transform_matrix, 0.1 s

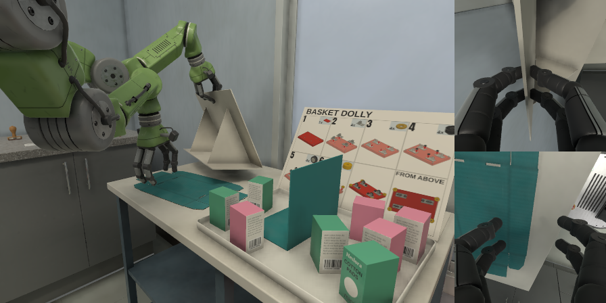R 401 88 86, 13 4 -99, -94 -31 -14, 73, tips 18 -45 147, 18 44 147, -18 45 147, -18 -45 147. L 719 222 294, 52 12 -85, -82 34 -46, 0, tips 18 4 146, 18 -8 146, -18 -8 146, -18 5 145. Base. Camera 51 -587 320, 66 72 -23, 73 -68 -1
right matrix: 0.314 -0.941 0.128 0.401 -0.949 -0.311 0.043 0.088 -0.001 -0.136 -0.991 0.086; gripper: 0.073; thumb: 0.018 -0.045 0.147; index: 0.018 0.044 0.147; middle: -0.018 0.045 0.147; ring: -0.018 -0.045 0.147
left matrix: -0.233 -0.823 0.518 0.719 -0.934 0.338 0.116 0.222 -0.271 -0.457 -0.847 0.294; gripper: 0.000; thumb: 0.018 0.004 0.146; index: 0.018 -0.008 0.146; middle: -0.018 -0.008 0.146; ring: -0.018 0.005 0.145
base: 0.000 0.000 0.000

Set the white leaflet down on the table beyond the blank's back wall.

right matrix: 0.315 -0.940 0.128 0.400 -0.949 -0.312 0.044 0.088 -0.001 -0.136 -0.991 0.086; thumb: 0.018 -0.045 0.146; index: 0.018 0.045 0.147
left matrix: -0.075 -0.850 0.522 0.737 -0.962 0.200 0.187 0.194 -0.264 -0.488 -0.832 0.292; thumb: 0.018 -0.016 0.135; index: 0.018 0.024 0.122; middle: -0.018 0.023 0.126; ring: -0.018 -0.018 0.132
